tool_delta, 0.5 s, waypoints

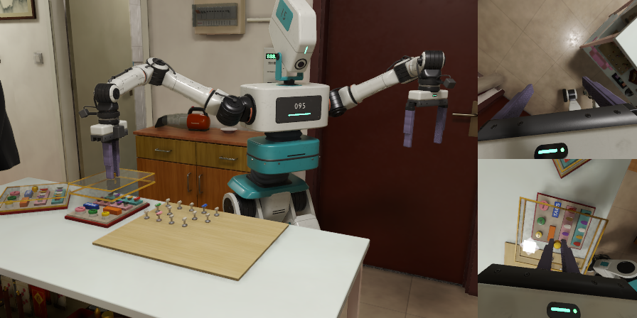R -406 396 1344, 0 100 -1, 35 0 94, 19. L 604 295 1388, 0 100 0, -90 0 -44, 128. Base. Camera 538, 0 25 97, 100 0 0

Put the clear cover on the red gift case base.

R535511560499501499490 L500500500500500500500 B500500500
